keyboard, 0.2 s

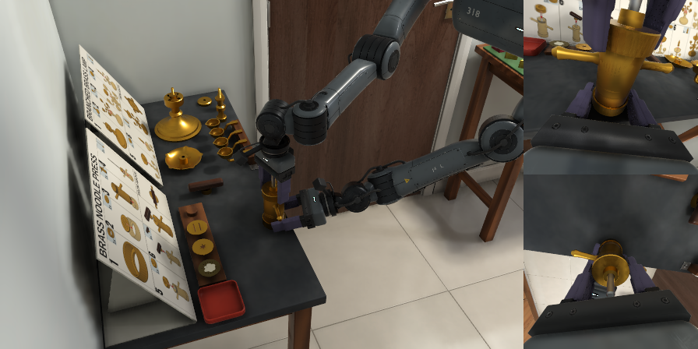R 13 841 938, -1 100 -1, -60 0 80, 59. L 16 931 938, -96 26 -6, -6 0 100, 60. Base. Camera 1750, -1 64 76, 100 2 0

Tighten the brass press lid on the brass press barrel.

R> z10 L> z18
